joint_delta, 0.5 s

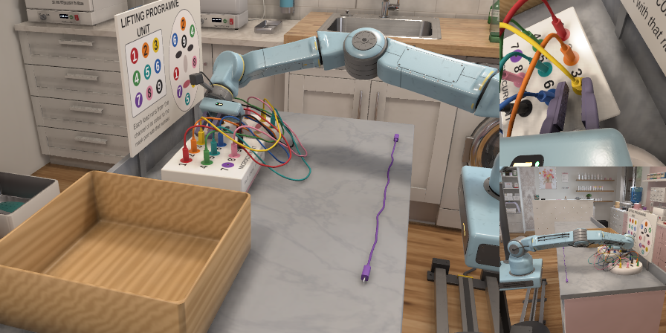R joints 22 76 54 45 -17 74 71, 789 77 84, 15 81 -56, 98 -18 0, 20. Torso joints 507. Base. Camera 341 1142 554, 26 -86 -44, -96 -29 0

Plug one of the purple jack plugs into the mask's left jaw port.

R505488491490492527495500
